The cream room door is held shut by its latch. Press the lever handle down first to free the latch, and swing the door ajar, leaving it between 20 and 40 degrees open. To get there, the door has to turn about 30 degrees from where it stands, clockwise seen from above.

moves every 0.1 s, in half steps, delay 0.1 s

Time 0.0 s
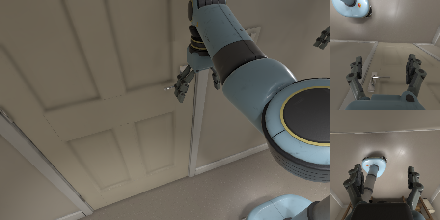C544 R684600450500600500594500534104e709569379 L522589356501600500406501467104e540543279

hold
L498506509507508503500
L493518526516520507500
L491526535522528510500
L491528537524530509500
L491526537525530511500
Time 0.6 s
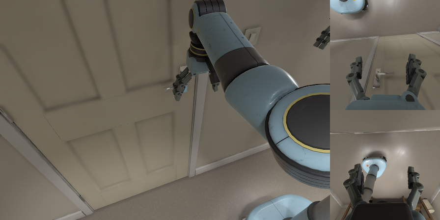C544 R684600450500600499594500534104e709569379 L521594363497599514401499484104e541544277

L491526537525528513500
L491524537526528515500
L491524537526528515500
L491524535526528517500
L491524535526526517500
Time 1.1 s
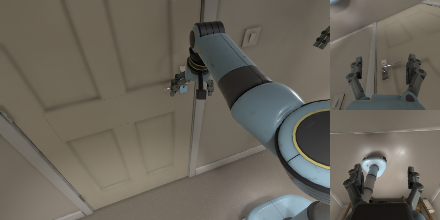C544 R684600450500600499594500534104e709569379 L518601372491592537401487509104e544547274

L490522533524524520500
L490520533525522522500
L492520532527522523500
L492522532527520523500
L492520530526518525500
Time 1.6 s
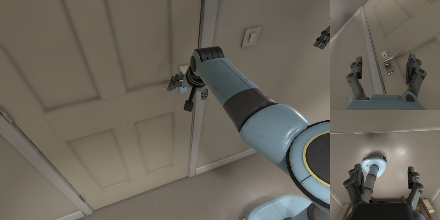C544 R684600450500600499594500534104e709569379 L516607381485579560409465523104e549553272

L491518528526516527500
L493518528526514527500
L493518526526510529500
L493516526525508532500
L493516526525506534500
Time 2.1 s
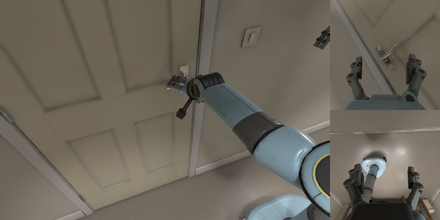C544 R684600450500600499594500534104e709569379 L514612389476558578425438523104e558562273

L493514524523502534500
L492512522521498534500
L492512520519496535500
L492512520517496535500
L493512518513494536500
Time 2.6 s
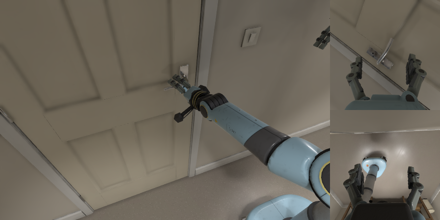C544 R684600450500600499594500534104e709569379 L512615395461532586449415509104e569571279

L493510516511492536500
L494510511509490535500
L492508512507488535500
L494508511503486536500
L496508511501486536500
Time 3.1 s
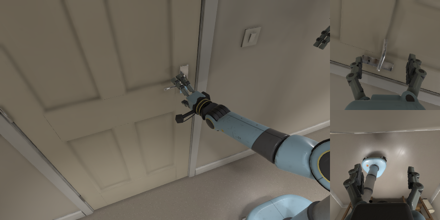C544 R684600450500600500594500534104e709569379 L510618398447510584479402499104e577577289

L498506509502488530500
L499502504501494516500
hold
hold
hold
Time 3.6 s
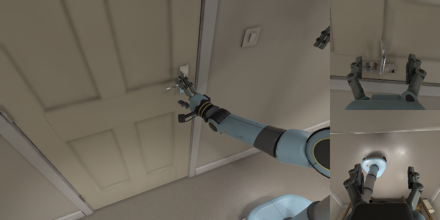C544 R684600450500600499594500534104e709569379 L509618400441502581494400498104e580578295

L487504517500500498460
L475506536501500496460
L470504543501500496460
L475502536500498498460
R502498498 L482500522500498500460
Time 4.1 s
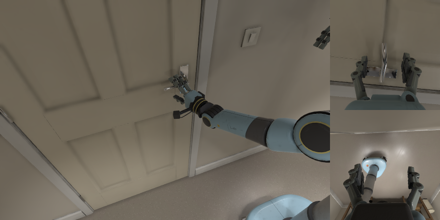C544 R683600450500600499594500534104e709569379 L504619407441502581492400497071e577575306

L490500510500500500460
L496500503500500500460
R500500500 L498498502500500500460
L500500500500500500472
L500498500500500500500
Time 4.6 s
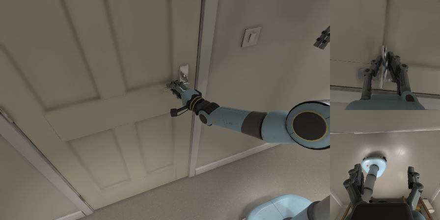C544 R684600450500600499594500534104e709569379 L503620409441502581492400497013e576574310

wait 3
L500496500
L500494500
hold
hold
L500502500504500489500
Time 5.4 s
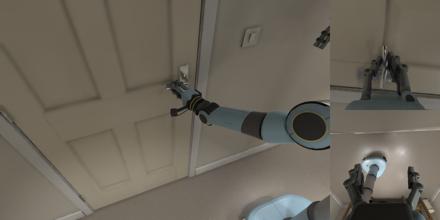C544 R684600450500600499594500534104e709569379 L503620409441503581492400497013e576575309

L500510500509500476500
L502518500513500465500
L504524501514500460500
L506524501514500458500
L509524502512500459500
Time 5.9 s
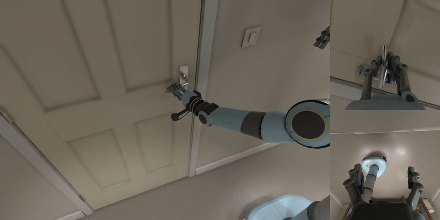C544 R684600450500600499594500534104e709569379 L503625409443510581465407487013e576574310

L511524504512500459500
L513522503512500461500
L513518503511502465500
L513514502509502472500
L511506494505502483500
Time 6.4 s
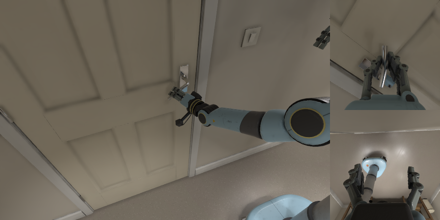C544 R684600450500600499594500534104e709569379 L506631410447519583439424478013e576574311

L511500482503504493500
L513498463502508498500
L516498446502510498500
L518498427500514498500
L517496415500516500500
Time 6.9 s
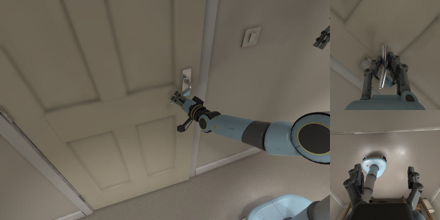C544 R684600450500600499594500534104e709569379 L508631399454520586436425483013e575576297

L515494403499518504500
L510488398498518513500
L503484393498518521500
L497480393498520529500
L492478391499520533500
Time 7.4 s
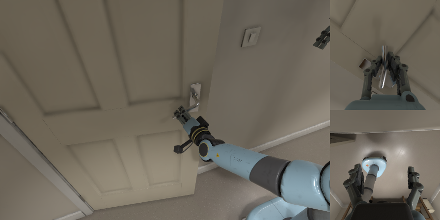C544 R684600450500600499594501534104e709569379 L510629372466516593446416495013e570570271

L490478392500518533500
L487476395500518533500
L483476397503518534500
L482476400502518532500
L481478404502518530500
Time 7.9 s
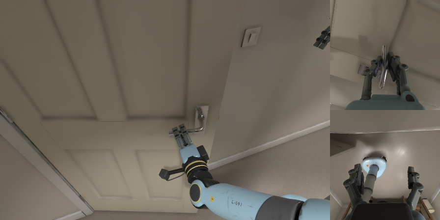C544 R684600450500600499594501534104e709569379 L507623343479508598474403502013e564560257

L479480417503514526500
L482484430504512520500
L484488450505508513500
L487492468504506507500
L493494487
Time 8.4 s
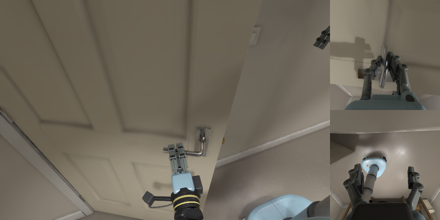C544 R684600449500600500594500534104e709569379 L503620326489503599491400502012e560558259

L496496499
L496496503
hold
L496496501500500500540
L496496501500500500540
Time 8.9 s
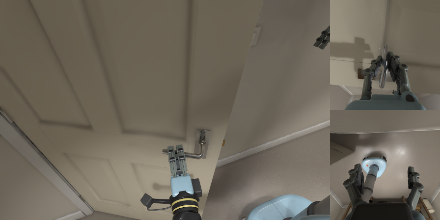C544 R684600450500600499594500534104e709569379 L503620326490502599491400501013e560558259

L496496501500500500540
L498500498500500500540
L500500498500500500530
hold
L500498500
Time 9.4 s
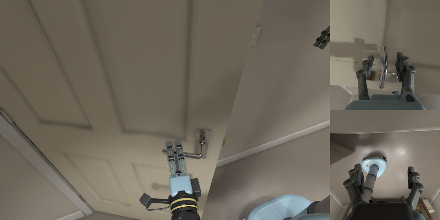C544 R684600450500600499594500534104e709569379 L503619326490502599491400501062e560558259

hold
L501498496
L506498468
L512498438
L518498419
L523498414
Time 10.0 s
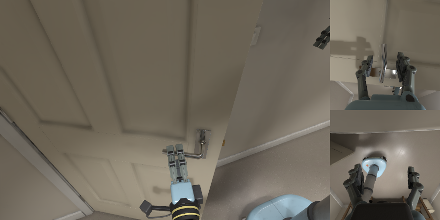C544 R684600450500600499594500534104e709569379 L504619317490503599491400502062e561556255

L524498418
L522498428
L514498458
L505498487
hold
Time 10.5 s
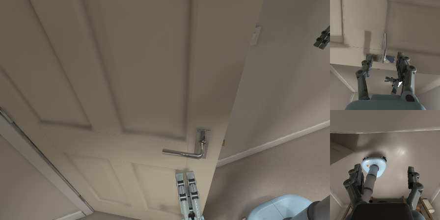C544 R684600449500600499594500534104e709569379 L509619300490503599491400502062e563554250

hold
hold
hold
L502500498
hold
hold
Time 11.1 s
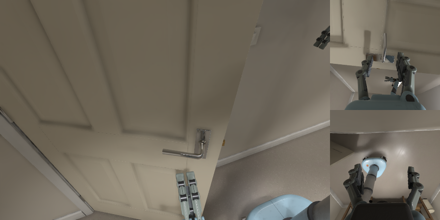C544 R684600450500600499594500534104e709569379 L509619300490502599491400501062e563554250

L500500500
hold
hold
hold
hold
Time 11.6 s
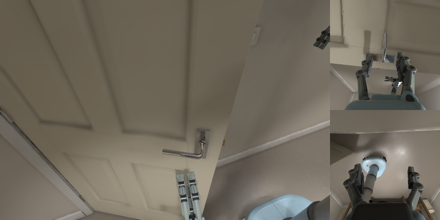C544 R684600450500600499594500534104e709569379 L509619300490502599491400501062e563555250

hold
hold
hold
hold
hold
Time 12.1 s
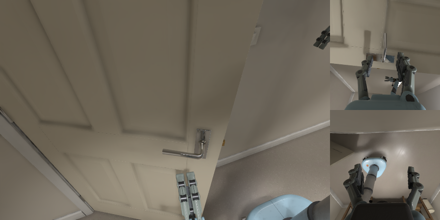C544 R684600450500600499594500534104e709569379 L509619300490502599491400501062e563555250

done
